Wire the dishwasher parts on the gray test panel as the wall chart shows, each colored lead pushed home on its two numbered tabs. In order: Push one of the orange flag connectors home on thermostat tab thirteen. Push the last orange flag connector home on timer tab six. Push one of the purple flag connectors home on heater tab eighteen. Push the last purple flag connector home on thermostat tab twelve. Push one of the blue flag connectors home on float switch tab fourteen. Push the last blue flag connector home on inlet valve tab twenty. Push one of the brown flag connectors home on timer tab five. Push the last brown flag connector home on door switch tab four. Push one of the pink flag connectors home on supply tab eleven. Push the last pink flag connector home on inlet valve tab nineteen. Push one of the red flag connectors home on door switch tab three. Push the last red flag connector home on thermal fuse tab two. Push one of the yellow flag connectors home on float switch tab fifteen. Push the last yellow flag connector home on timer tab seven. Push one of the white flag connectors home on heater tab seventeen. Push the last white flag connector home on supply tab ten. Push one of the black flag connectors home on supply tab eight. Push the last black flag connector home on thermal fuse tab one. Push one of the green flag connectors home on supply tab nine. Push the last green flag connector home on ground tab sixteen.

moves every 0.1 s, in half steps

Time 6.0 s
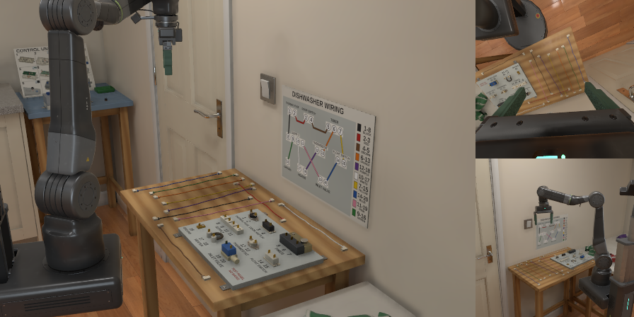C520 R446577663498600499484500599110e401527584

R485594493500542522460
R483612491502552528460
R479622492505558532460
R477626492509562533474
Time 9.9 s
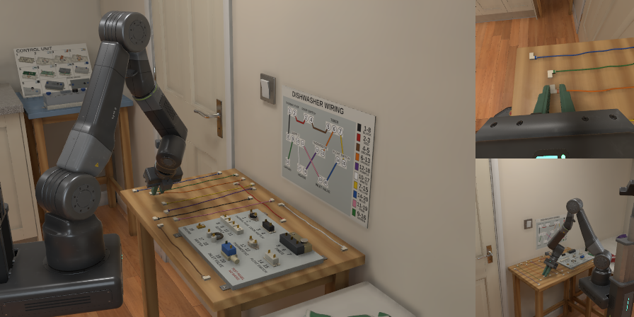C520 R431676666470577556588500547017e426540610

R523432506492494495500
R531426509483490489500
R539422511476488484500
R547414512470486481500
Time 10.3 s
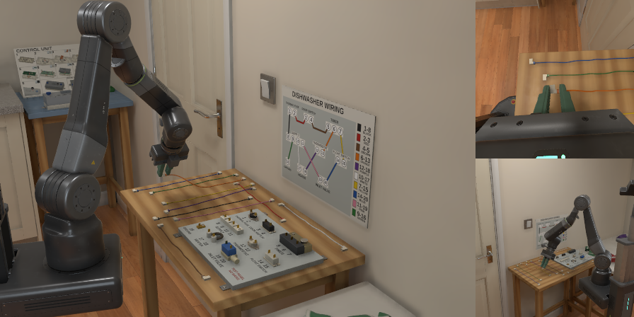C520 R437661668471583547585500552017e415533601

R553408513466482477500
R560400515463480473500
R564394516461480469500
R566390516463478467500
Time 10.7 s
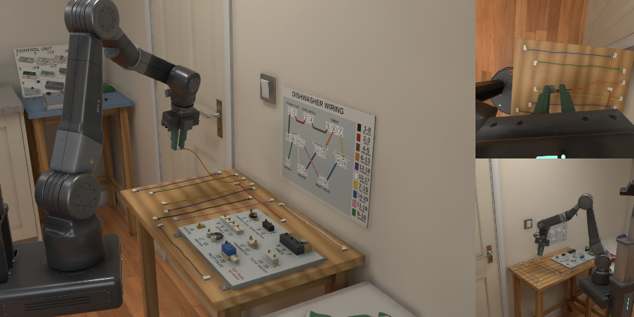C520 R451637671486597517576500565017e410532598

R566390516463478465500
R564392514465478465500
R565392512467478465500
R568396498469476463500
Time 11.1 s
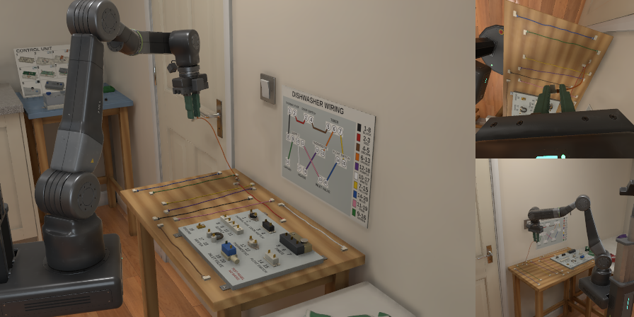C520 R463616674507600494566499575017e410534604

R570402478471474462500
R570418448475470464500
R567438420481470470500
R559462396486472477500
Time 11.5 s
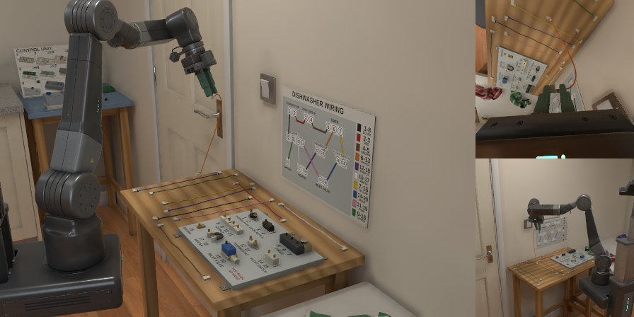C520 R480595665539590480548499588017e408532600

R552482383491474485500
R545496378495476488500
R541500376497478490500
R541502378497478492500
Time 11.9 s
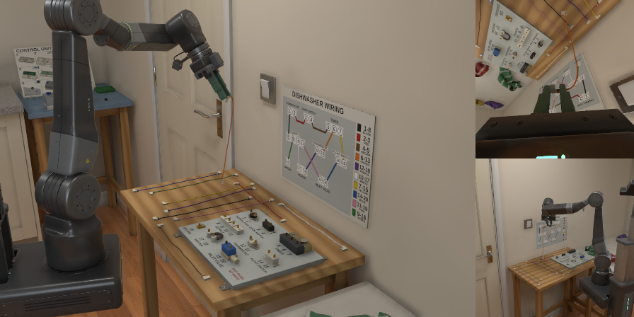C520 R491593639551585484531499595017e403526580

R541502378495478492500
R541502378497478492500
R539502378497478492500
R536502388497480492500
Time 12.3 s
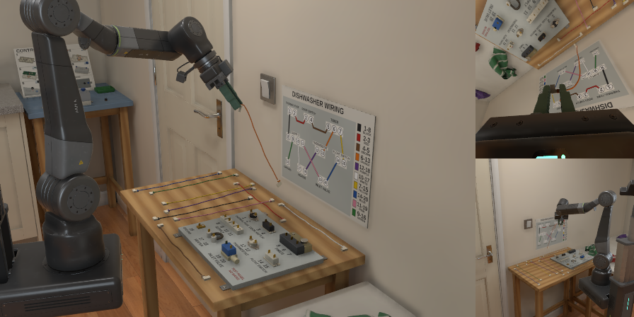C520 R499593617557582491517499599017e394525566

R532502403497484494500
R525502423499488494500
R519502444500490496500
R509502469
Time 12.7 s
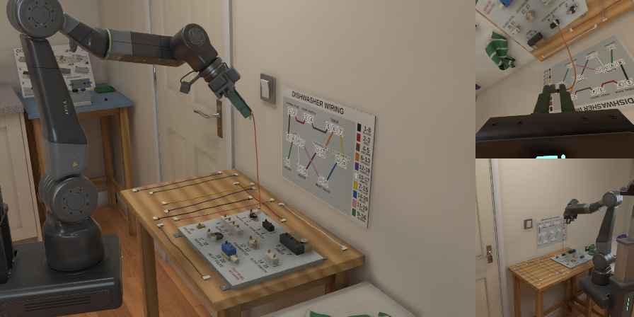C520 R506593596562579498504499600017e389525562

hold
hold
hold
R500500500
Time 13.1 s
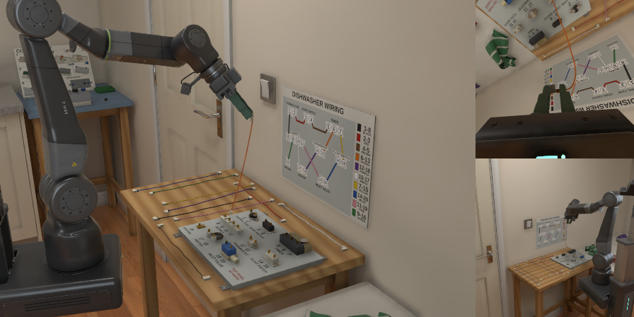C520 R506594595562579498504500600017e388525562

hold
hold
R500500502
hold
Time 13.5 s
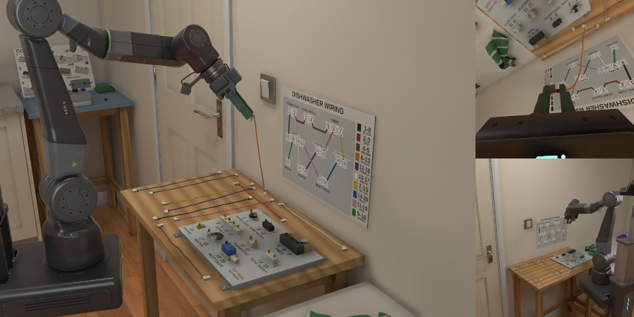C520 R506594595562579498504500600017e389525562

R500500500
hold
hold
hold
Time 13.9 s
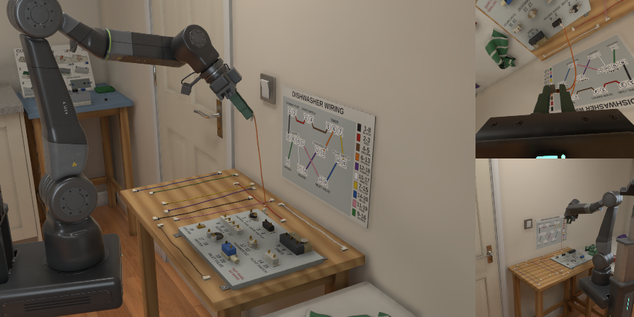C520 R506594595561579498504500600017e389525562

hold
hold
hold
hold
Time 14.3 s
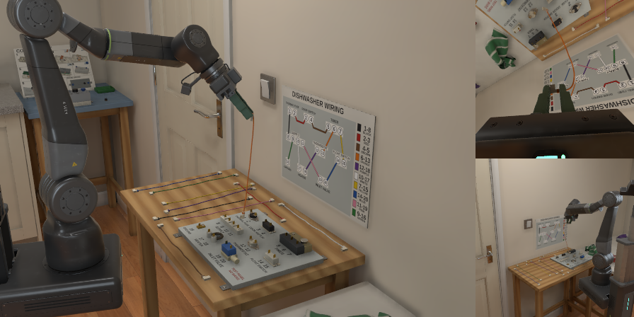C520 R506594595561579498504500600017e389525562

hold
hold
hold
hold
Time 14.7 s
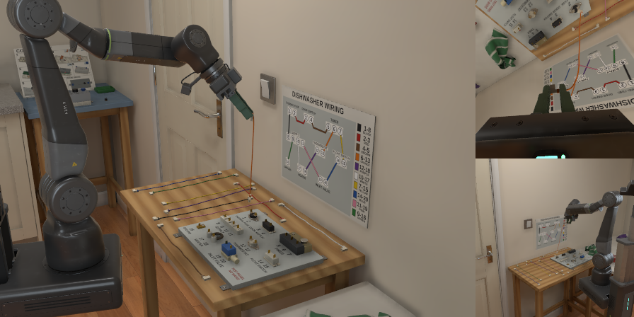C520 R506594595561579498504500600017e389525562

hold
hold
hold
hold
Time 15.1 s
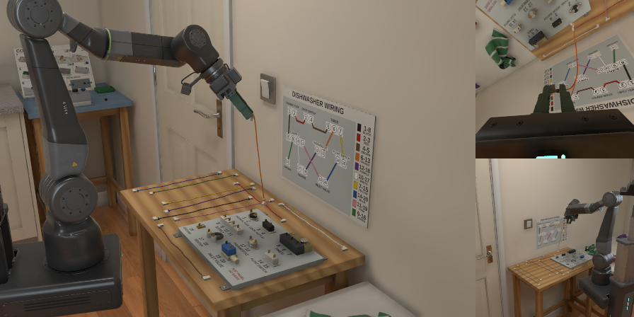C520 R506594595561579498504500600017e389525562

hold
hold
hold
hold
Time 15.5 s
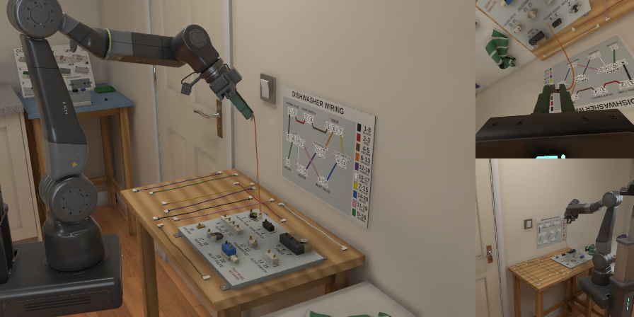C520 R506594595561579498504500600017e389525562

hold
hold
hold
R500524500
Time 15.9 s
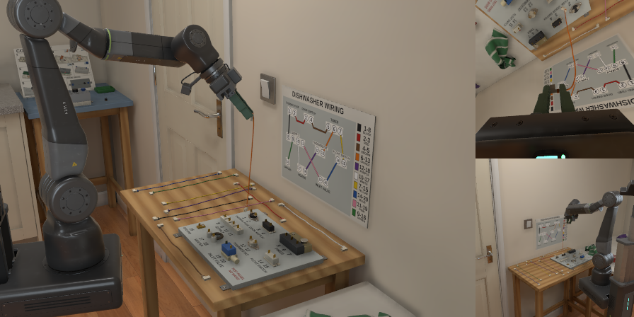C520 R506594595561579498504500600017e389525562

R504550500
R519568506500502498500
R540576519500506498500
R569574534500512498500
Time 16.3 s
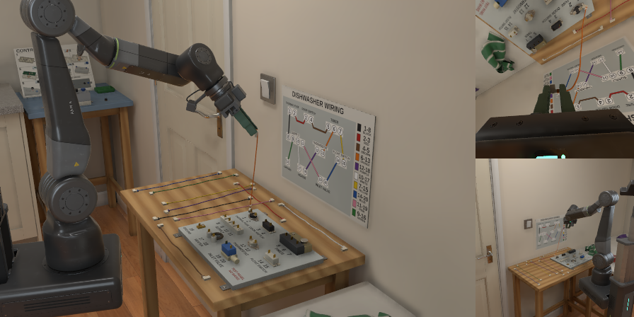C520 R511607597562578496506500600017e397525567

R596566542500518496500
R605568533499528494500
R602572513499538490500
R587574482497550488500
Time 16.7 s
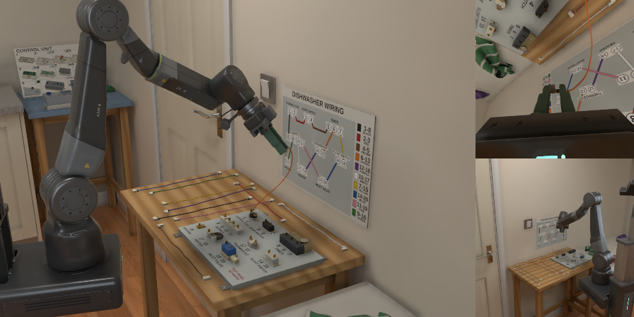C520 R532623604562576482527500596017e424531583

R568576454495560486500
R544580432493566487500
R519584420493568487500
R482582415491564489500
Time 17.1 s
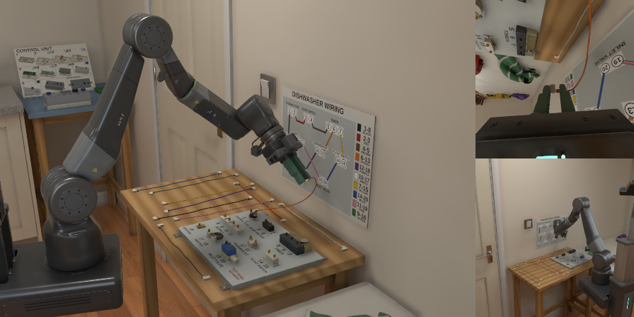C520 R543641591553569451568500573017e446543593

R453580420491554493500
R448576434493540495500
R460570453496526496500
R478558476498514498500
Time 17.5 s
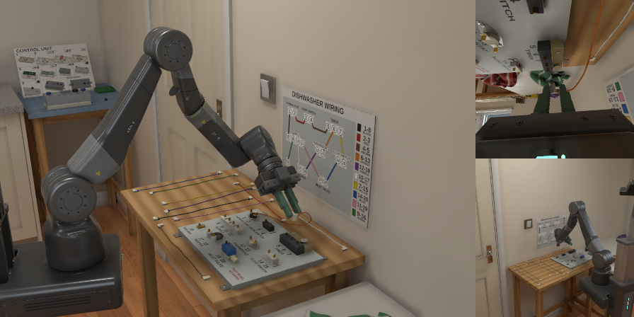C520 R534658577538564433587500549017e456551596

R491542493
R498522498
R498506500
hold
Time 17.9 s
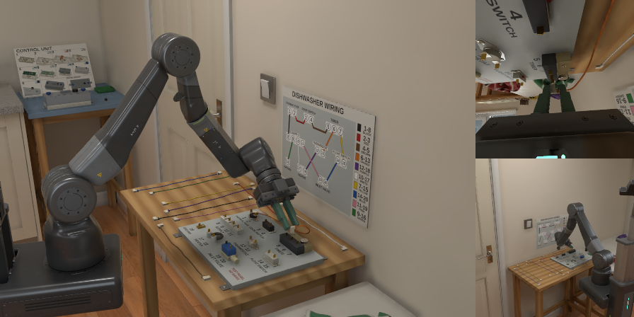C520 R533664576536564432588499547017e460554598

hold
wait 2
R498496498
hold
hold
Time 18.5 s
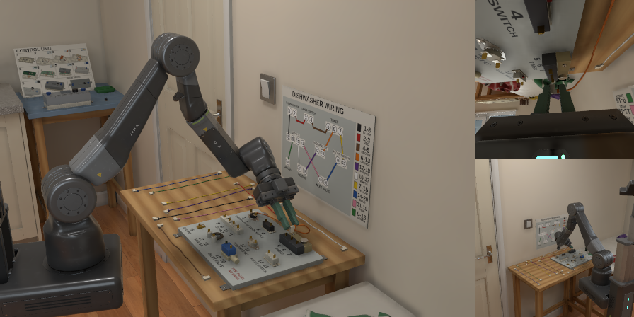C520 R533664576536564433588499547017e459554597

hold
R496474504
R493448511
R484422520504496502500
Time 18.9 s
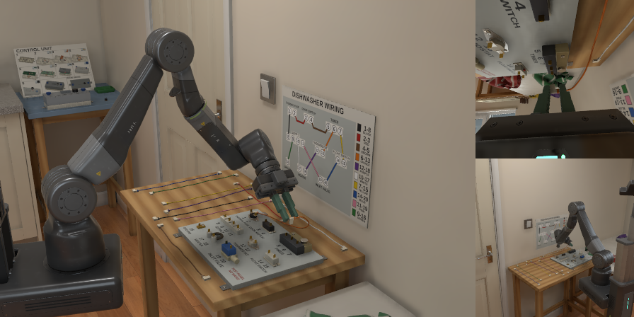C520 R532656578537565433588499548017e456551597

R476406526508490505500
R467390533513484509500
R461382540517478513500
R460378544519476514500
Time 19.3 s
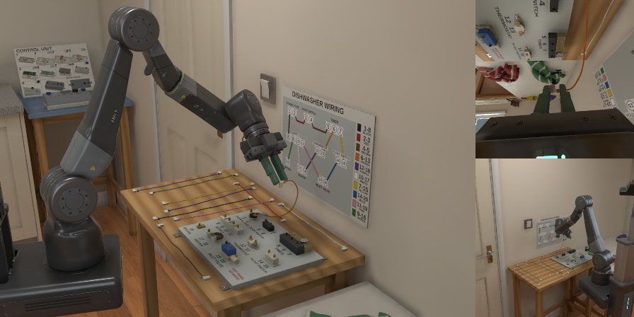C520 R525632586540574446581500559017e436537590

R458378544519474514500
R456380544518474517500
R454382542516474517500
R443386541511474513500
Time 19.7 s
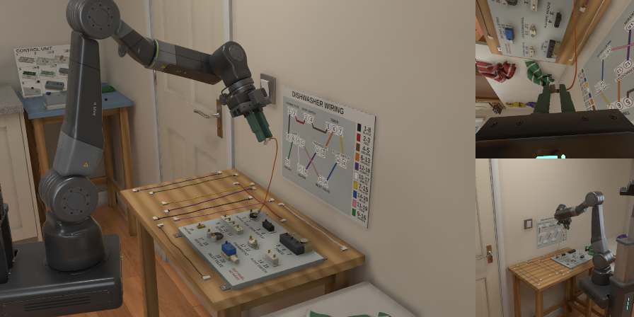C520 R515606595540584464567500574017e415528580

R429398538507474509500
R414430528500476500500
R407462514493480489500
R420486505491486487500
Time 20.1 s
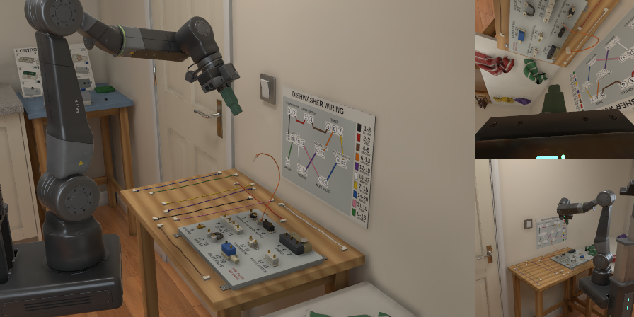C520 R496593600549582470553499585000e397525569

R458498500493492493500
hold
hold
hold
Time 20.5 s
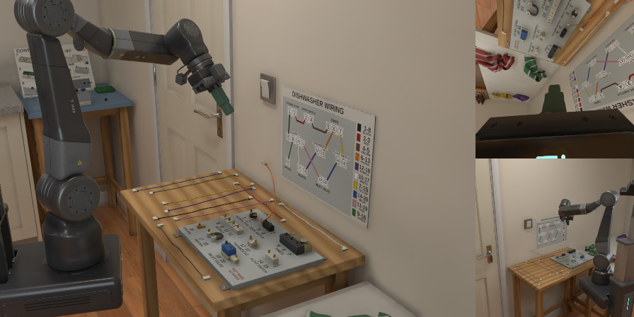C520 R494593600551580469552500586000e393525565

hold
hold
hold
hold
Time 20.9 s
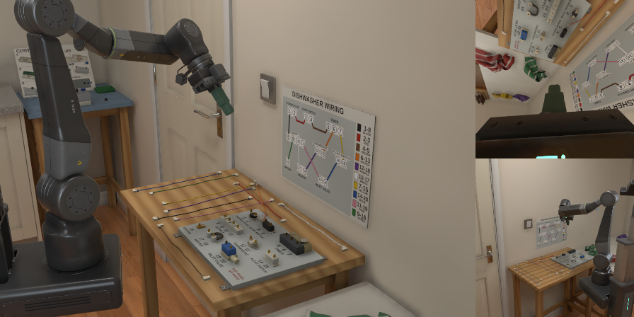C520 R494593600551581469552500586000e393525565

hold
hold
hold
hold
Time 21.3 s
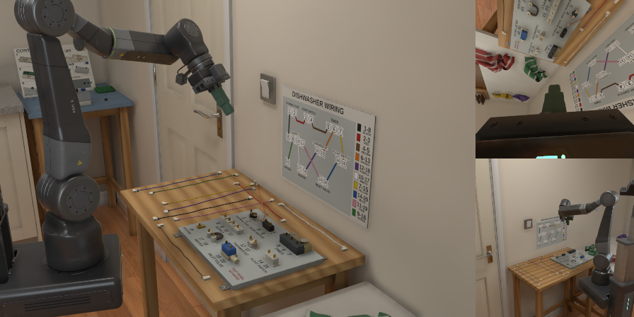C520 R494593600551581469552500586000e393525565

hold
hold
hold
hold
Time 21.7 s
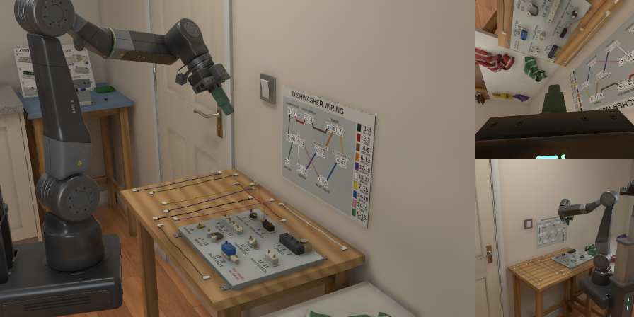C520 R494593600551581469552500586000e393525565

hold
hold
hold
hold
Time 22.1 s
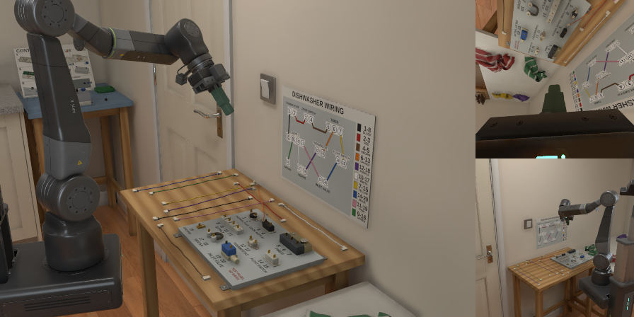C520 R494593600551581469552500586000e393525565

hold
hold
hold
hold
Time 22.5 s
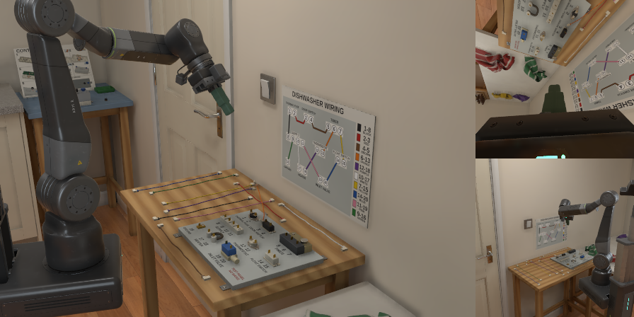C520 R494593600551581469552500586000e393525565

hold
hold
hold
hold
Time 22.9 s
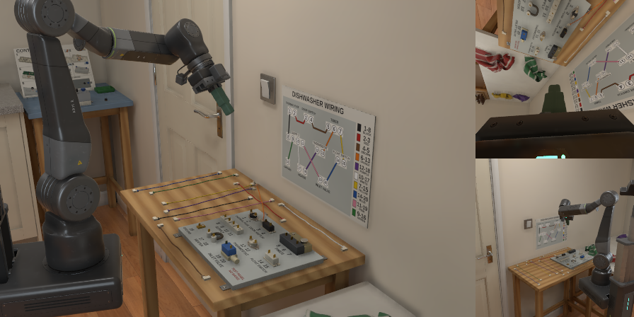C520 R494593600551581469552500586000e393525565

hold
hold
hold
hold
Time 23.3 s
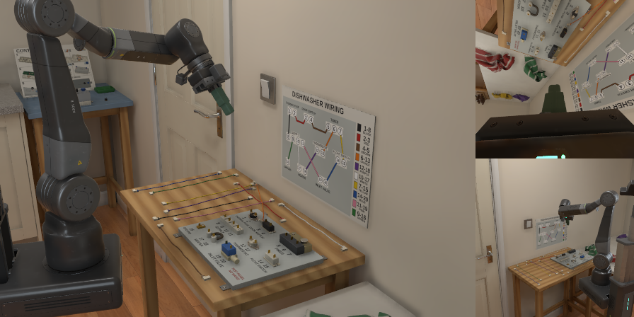C520 R494593600551581469552500586000e393525565

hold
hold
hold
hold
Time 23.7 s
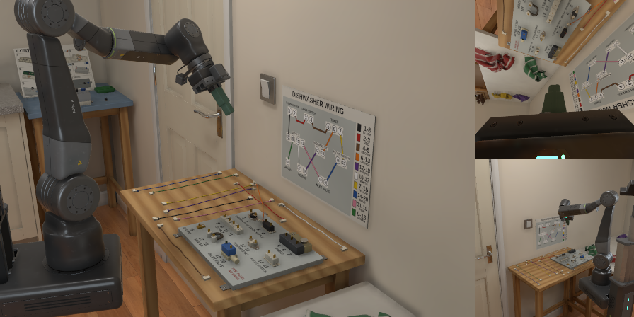C520 R494593600551581469552500586000e393525565

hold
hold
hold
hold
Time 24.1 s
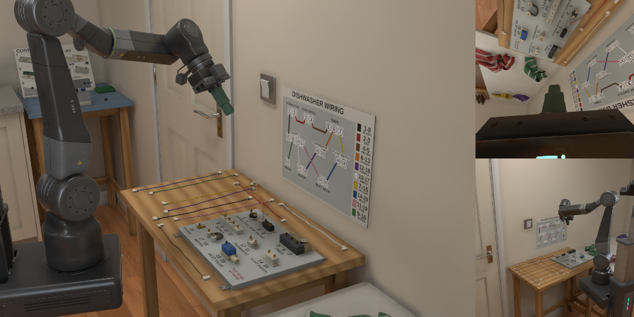C520 R494593600551581469552500586000e393525565

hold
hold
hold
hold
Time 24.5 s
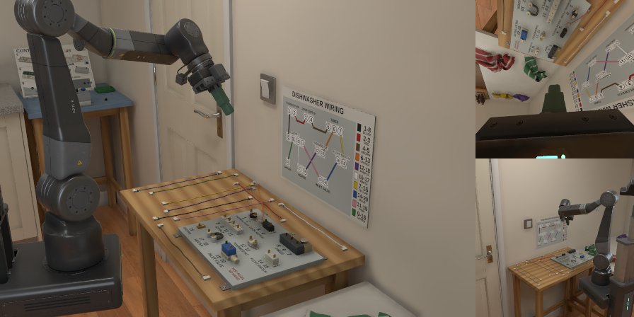C520 R494593600551581469552500586000e393525565

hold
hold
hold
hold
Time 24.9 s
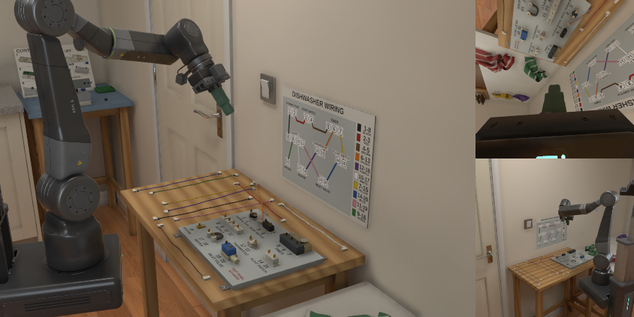C520 R494593600551581469552500586000e393525565

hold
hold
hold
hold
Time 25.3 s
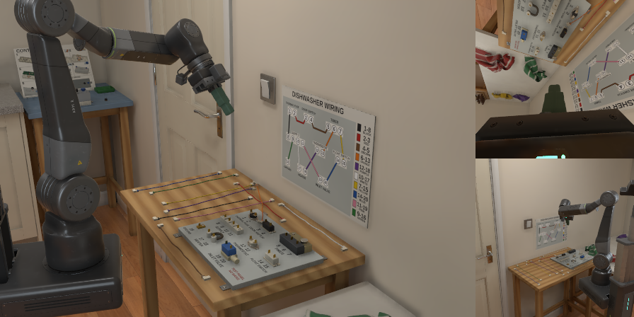C520 R494593600551581469552500586000e393525565

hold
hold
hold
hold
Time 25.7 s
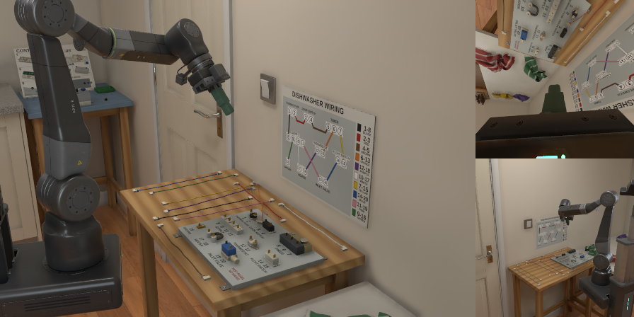C520 R494593600551581469552500586000e393525565

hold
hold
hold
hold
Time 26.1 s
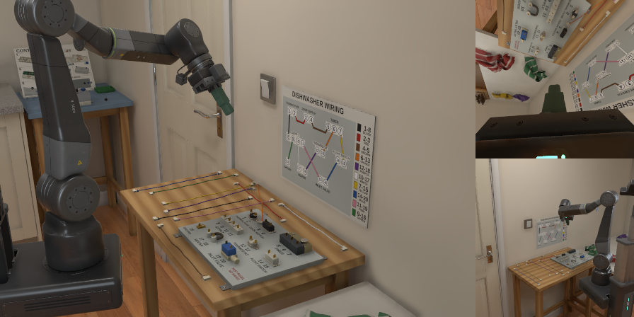C520 R494593600551581469552500586000e393525565

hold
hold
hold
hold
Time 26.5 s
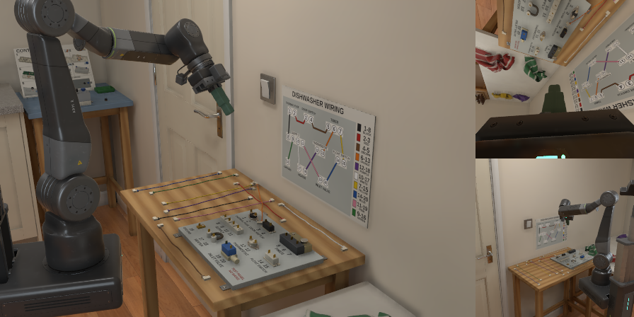C520 R494593600551581469552500586000e393525565

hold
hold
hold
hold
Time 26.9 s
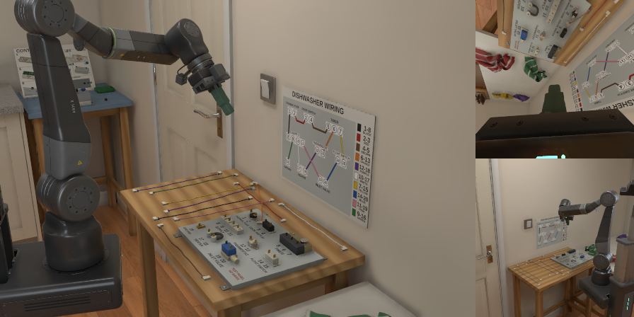C520 R494593600551581469552500586000e393525565

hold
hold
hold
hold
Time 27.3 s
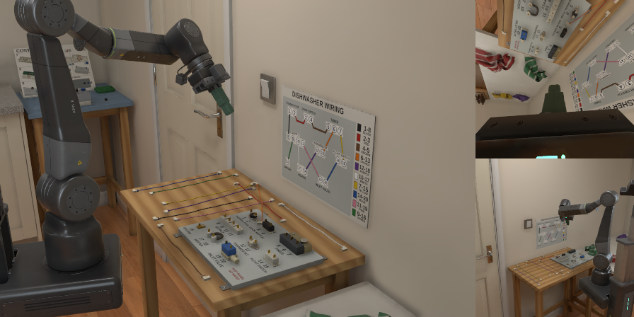C520 R494593600551581469552500586000e393525565

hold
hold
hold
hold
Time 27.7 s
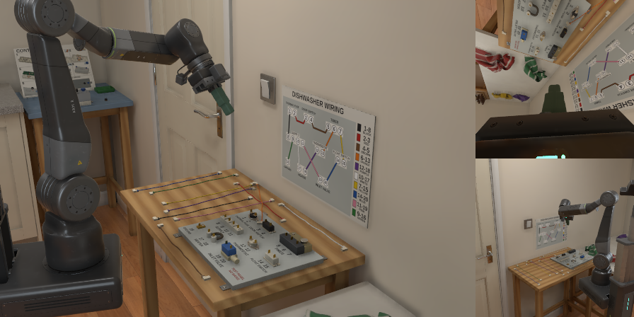C520 R494593600551581469552500586000e393525565

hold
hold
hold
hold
